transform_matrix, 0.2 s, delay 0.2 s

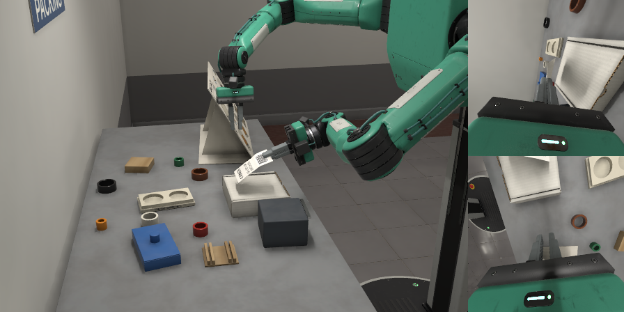R 604 -193 971, -1 17 -99, 100 0 0, 13. L 548 5 943, 94 0 -33, -33 -1 -94, 0. Base. Camera 841 1317 1494, -14 -92 -38, -99 16 -2
right matrix: -0.003 1.000 -0.005 0.604 0.985 0.004 0.170 -0.193 0.170 -0.005 -0.985 0.971; gripper: 0.013
left matrix: 0.005 -0.329 0.944 0.548 -1.000 -0.010 0.002 0.005 0.009 -0.944 -0.329 0.943; gripper: 0.000
base: 0.000 0.000 0.000

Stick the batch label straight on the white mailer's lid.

right matrix: -0.003 1.000 -0.005 0.604 0.985 0.004 0.170 -0.193 0.170 -0.004 -0.985 0.971
left matrix: 0.006 -0.338 0.941 0.545 -1.000 -0.010 0.002 -0.003 0.009 -0.941 -0.338 0.935
